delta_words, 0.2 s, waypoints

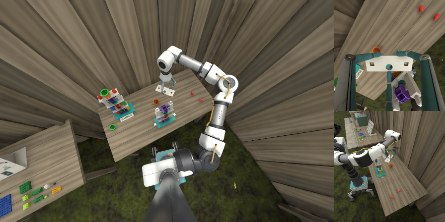R -9 781 493, 0 100 0, 59 0 -81, 63, tips 0 -34 198, 28 14 198, -42 23 200. Base. Camera 1082, 0 93 36, 100 0 0

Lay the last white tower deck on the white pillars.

R right 1 up 66 near 30 tipnear 1 ccw 14 close 15t500510498i485499497m527483495 B500500500
